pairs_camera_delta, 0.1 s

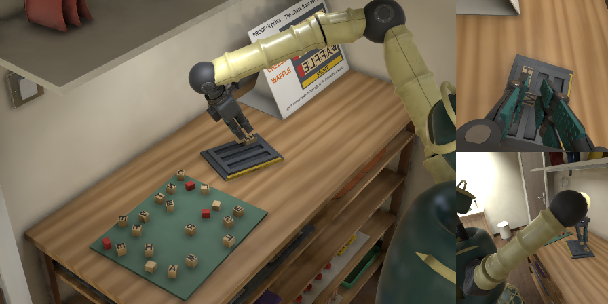R 38 -70 1869, 43 55 72, 50 52 -69, 21. Base. Camera 1150, 0 -80 -60

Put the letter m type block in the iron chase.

position x=+3 y=-7 z=+16 rotation rx=+0.5 ry=-0.3 rz=-0.1 grip=-8 | base forward=+0 left=+0 turn_left=+0.0
